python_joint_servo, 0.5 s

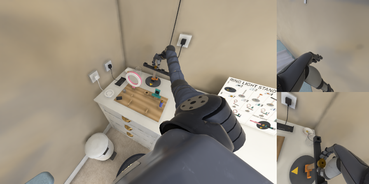R joints 36 45 20 54 37 -72 -25, 555 -674 200, 1 1 -100, 97 -25 1, 32, tips 15 23 125, 23 70 126, 6 70 126, -10 41 62, -22 40 56. L joints 72 117 -69 135 45 -53 133, 427 500 429, 76 -21 -61, -26 -96 0, 96, tips 15 12 123, 21 -106 124, 4 -106 125, -13 -107 122, -28 -104 102. Torso joints 797. Base. Head -42 49. Camera 107 -52 705, 48 -43 -76, -67 -74 0
right.servo_j([0.632, 0.790, 0.356, 0.946, 0.637, -1.262, -0.438])
right.gripper.move(0.032)
right.move_thumb(0.015, 0.023, 0.125)
right.move_index(0.023, 0.070, 0.126)
right.move_middle(0.006, 0.070, 0.126)
right.move_ring(-0.010, 0.041, 0.062)
right.move_little(-0.022, 0.040, 0.056)
left.servo_j([1.252, 2.047, -1.197, 2.362, 0.789, -0.921, 2.325])
left.gripper.move(0.096)
left.move_thumb(0.015, 0.012, 0.123)
left.move_index(0.021, -0.106, 0.124)
left.move_middle(0.004, -0.106, 0.125)
left.move_ring(-0.013, -0.107, 0.122)
left.move_little(-0.028, -0.104, 0.102)
torso.move(0.797)
base.move(0.000, 0.000, 0.000)
head.move(-0.732, 0.863)

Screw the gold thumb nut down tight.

right.servo_j([0.777, 0.877, 0.223, 0.689, 0.907, -1.293, -0.866])
right.gripper.move(0.009)
right.move_thumb(0.016, 0.037, 0.122)
right.move_index(0.023, 0.062, 0.124)
right.move_middle(0.006, 0.063, 0.124)
right.move_ring(-0.010, 0.040, 0.063)
right.move_little(-0.021, 0.039, 0.057)
left.servo_j([1.252, 2.049, -1.194, 2.362, 0.794, -0.922, 2.323])
torso.move(0.796)
